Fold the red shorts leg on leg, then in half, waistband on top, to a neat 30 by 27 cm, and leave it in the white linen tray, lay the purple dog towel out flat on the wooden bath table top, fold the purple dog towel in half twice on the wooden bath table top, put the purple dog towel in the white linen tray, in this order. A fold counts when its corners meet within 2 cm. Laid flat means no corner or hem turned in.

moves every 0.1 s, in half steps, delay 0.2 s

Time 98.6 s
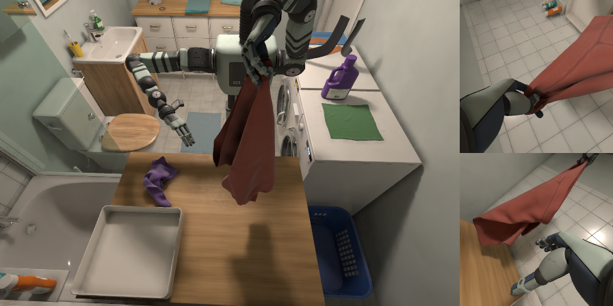C555 R459666384535583456551444435081t513489603i517586605m503589605r489590602e392644480 L522570350546551427584500554000t520441594i516431608m505472599r490444603e559572445

hold
hold
hold
hold
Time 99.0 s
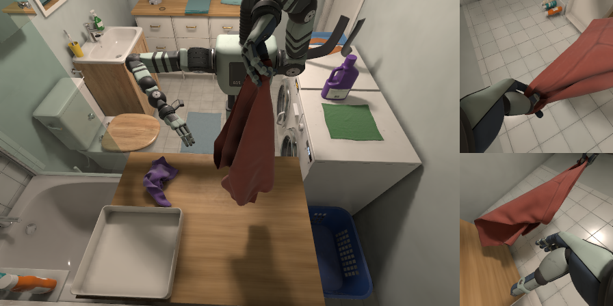C555 R459666384535583456551444435081t513489603i517586605m503589605r489590602e392644480 L522570350546551427584500554000t520441594i516431608m505472599r490444603e559572445

hold
hold
hold
hold
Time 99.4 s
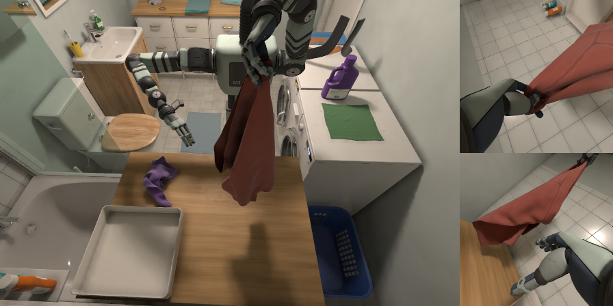C555 R459666384535583456551443435081t513489603i517586605m503589605r489590602e392644480 L522570350546551427584500554000t520441594i516431608m505472599r490444603e559572445

hold
hold
hold
hold
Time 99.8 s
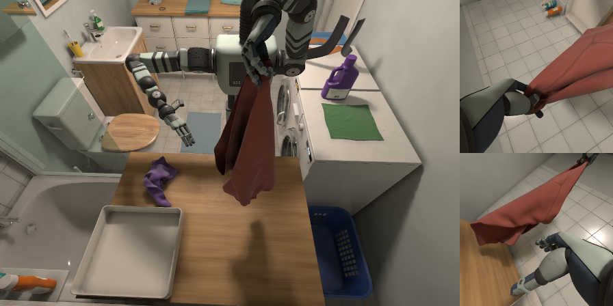C555 R459666384535583456551444435081t513489603i517586605m503589605r489590602e392644480 L522570350546551427584500554000t520441594i516431608m505472599r490444603e559572445

hold
hold
hold
hold
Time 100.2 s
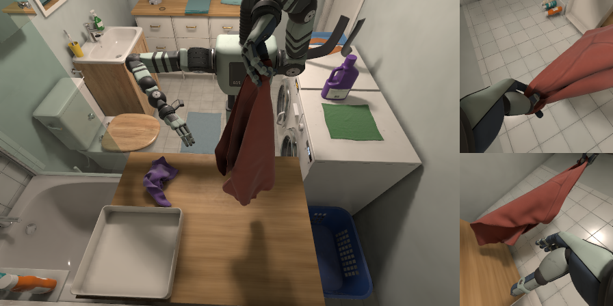C555 R459666384535583456551443435081t513489603i517586605m503589605r489590602e392644480 L522570350546551427584500554000t520441594i516431608m505472599r490444603e559572445

hold
hold
hold
hold
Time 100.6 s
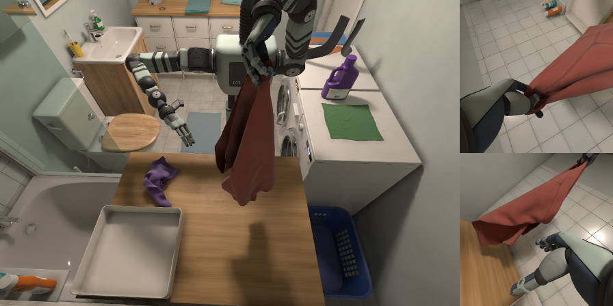C555 R459666384535583456551444435081t513489603i517586605m503589605r489590602e392644480 L522570350546551427584500554000t520441594i516431608m505472599r490444603e559572445

hold
hold
hold
hold
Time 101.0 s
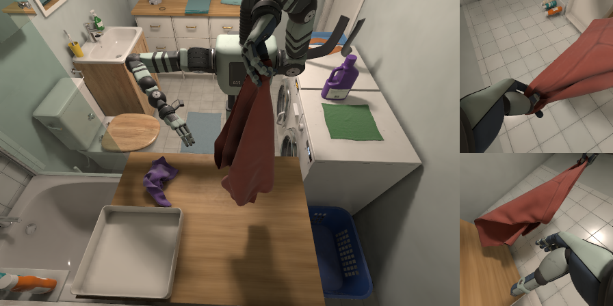C555 R459666384535583456551444435081t513489603i517586605m503589605r489590602e392644480 L522570350546551427584500554000t520441594i516431608m505472599r490444603e559572445

hold
hold
hold
hold
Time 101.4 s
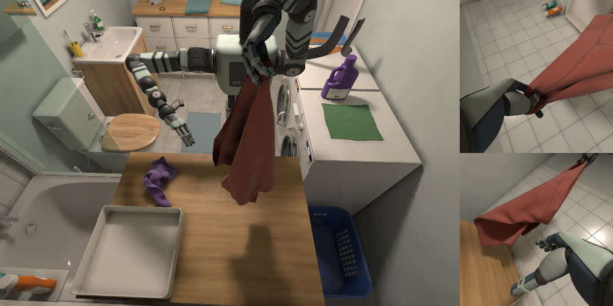C555 R459666384535583456551443435081t513489603i517586605m503589605r489590602e392644480 L522570350546551427584500554000t520441594i516431608m505472599r490444603e559572445

hold
hold
hold
hold
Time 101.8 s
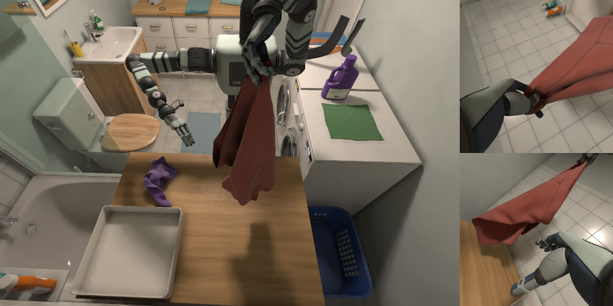C555 R459666384535583456551444435081t513489603i517586605m503589605r489590602e392644480 L522570350546551427584500554000t520441594i516431608m505472599r490444603e559572445

hold
hold
hold
hold
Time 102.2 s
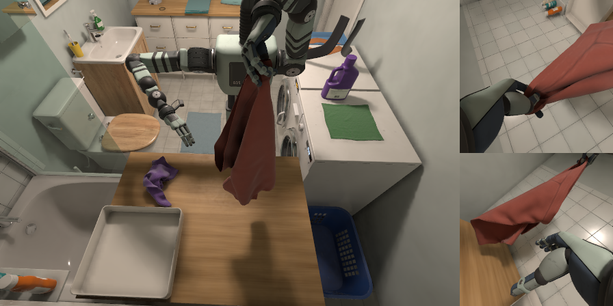C555 R459666384535583456551443435081t513489603i517586605m503589605r489590602e392644480 L522570350546551427584500554000t520441594i516431608m505472599r490444603e559572445

hold
hold
hold
hold
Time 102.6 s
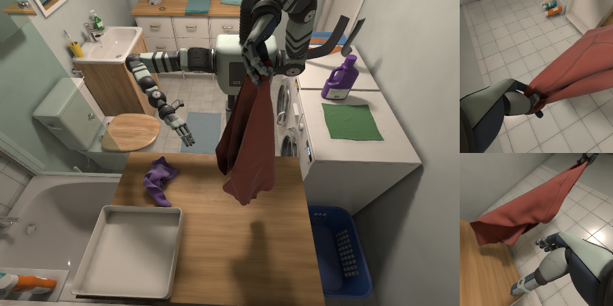C555 R459666384535583456551444435081t513489603i517586605m503589605r489590602e392644480 L522570350546551427584500554000t520441594i516431608m505472599r490444603e559572445

hold
hold
hold
hold
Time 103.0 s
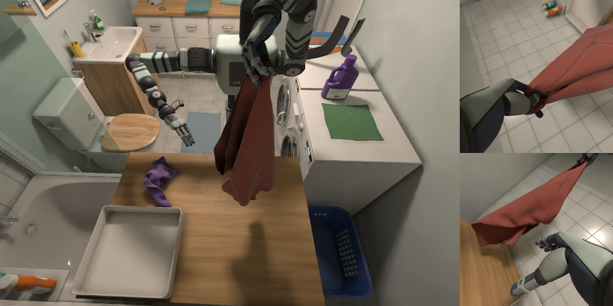C555 R459666384535583456551444435081t513489603i517586605m503589605r489590602e392644480 L522570350546551427584500554000t520441594i516431608m505472599r490444603e559572445

hold
hold
hold
hold
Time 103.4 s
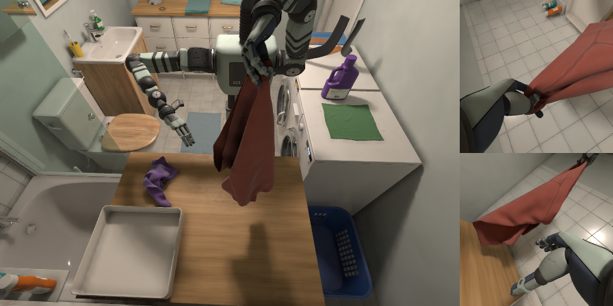C555 R459666384535583456551443435081t513489603i517586605m503589605r489590602e392644480 L522570350546551427584500554000t520441594i516431608m505472599r490444603e559572445

hold
hold
hold
hold
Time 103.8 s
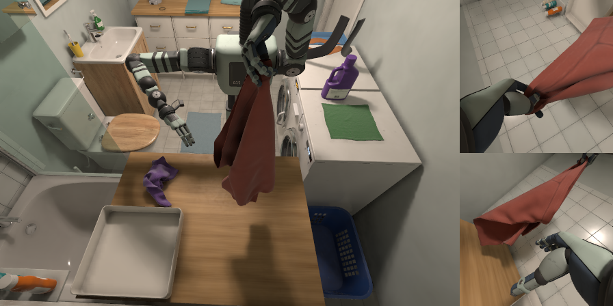C555 R459666384535583456551444435081t513489603i517586605m503589605r489590602e392644480 L522570350546551427584500554000t520441594i516431608m505472599r490444603e559572445

hold
hold
hold
hold
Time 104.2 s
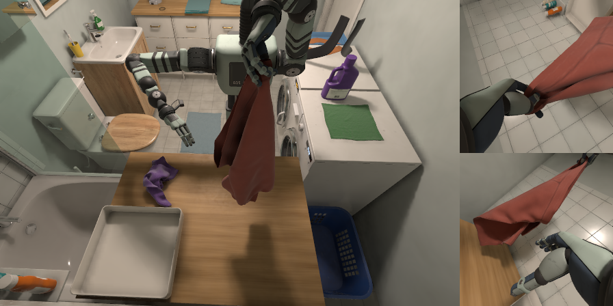C555 R459666384535583456551444435081t513489603i517586605m503589605r489590602e392644480 L522570350546551427584500554000t520441594i516431608m505472599r490444603e559572445

hold
hold
hold
hold
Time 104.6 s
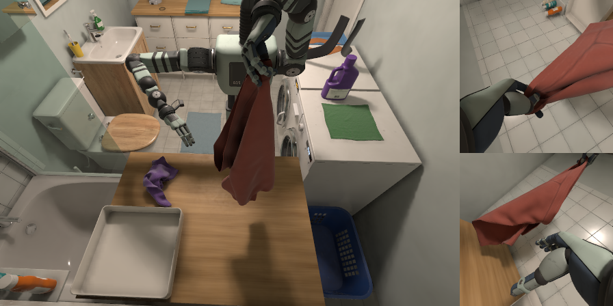C555 R459666384535583456551443435081t513489603i517586605m503589605r489590602e392644480 L522570350546551427584500554000t520441594i516431608m505472599r490444603e559572445

hold
hold
hold
hold
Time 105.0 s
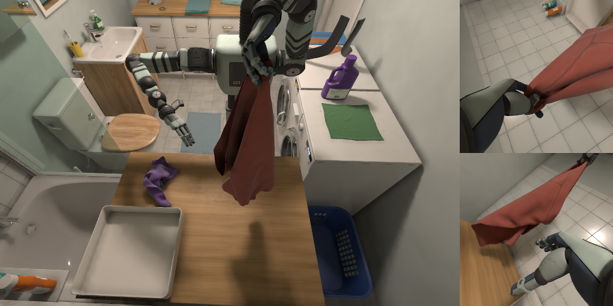C555 R459666384535583456551444435081t513489603i517586605m503589605r489590602e392644480 L522570350546551427584500554000t520441594i516431608m505472599r490444603e559572445

hold
hold
hold
hold
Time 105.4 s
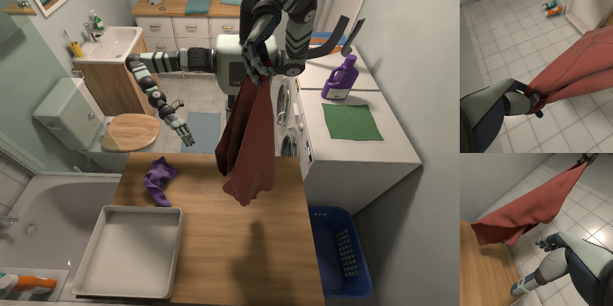C555 R459666384535583456551444435081t513489603i517586605m503589605r489590602e392644480 L522570350546551427584500554000t520441594i516431608m505472599r490444603e559572445

hold
hold
hold
hold
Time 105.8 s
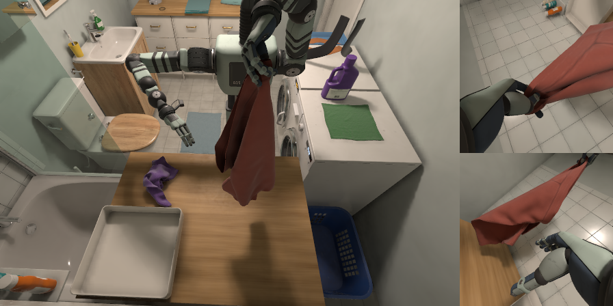C555 R459666384535583456551444435081t513489603i517586605m503589605r489590602e392644480 L522570350546551427584500554000t520441594i516431608m505472599r490444603e559572445

hold
hold
hold
hold
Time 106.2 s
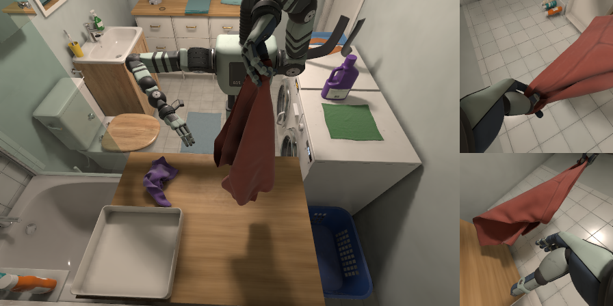C555 R459666384535583456551444435081t513489603i517586605m503589605r489590602e392644480 L522570350546551427584500554000t520441594i516431608m505472599r490444603e559572445

hold
hold
hold
hold
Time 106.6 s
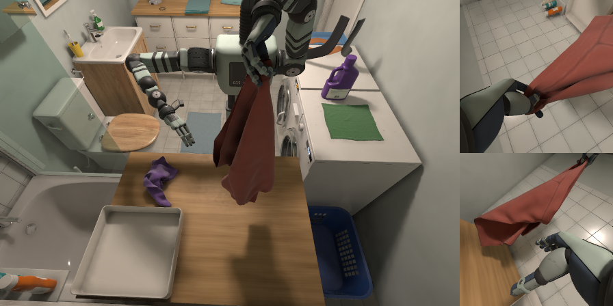C555 R459666384535583456551444435081t513489603i517586605m503589605r489590602e392644480 L522570350546551427584500554000t520441594i516431608m505472599r490444603e559572445

hold
hold
hold
hold
